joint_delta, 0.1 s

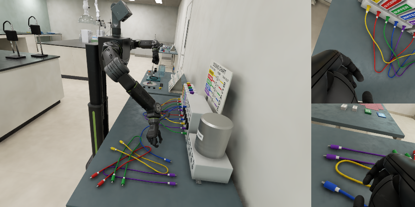R joints 77 70 -125 89 -143 65 -7, 439 -560 68, 43 -14 -89, -35 -94 -2, 11, tips 14 23 90, 14 56 91, 5 36 63, -8 33 55, -18 32 50. L joints 111 97 -105 129 -57 74 -90, 331 240 367, -27 -91 -32, -43 -18 88, 10, tips 15 -23 91, 14 -56 92, 5 -36 62, -9 -34 55, -18 -33 50. Torso joints 871. Base. Camera 414 -1264 628, -2 91 -41, 99 6 9

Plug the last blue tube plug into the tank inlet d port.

R462458489411509448514501t500500500i500500500m500500500r500500499l501500500 L500501500500500500499501t500501500i499500500m500500500r500500500l501500499 B500500500
